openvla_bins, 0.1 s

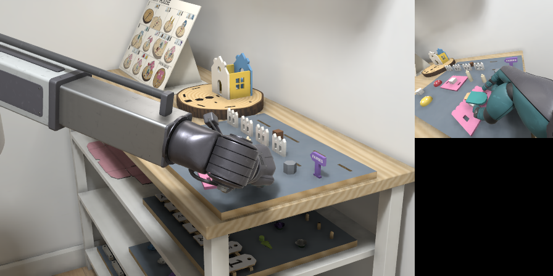R 56 59 1110, -37 30 88, 87 -21 44, 22, tips 15 19 122, 15 75 123, 6 36 87, -9 32 78, -18 33 70. Base. Camera 505, -3 -93 -36

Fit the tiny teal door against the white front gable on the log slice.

127 129 130 128 128 128 62 128 128 128 128 128 128 128 128 128 128 128 128 128 128 128 128 128 128
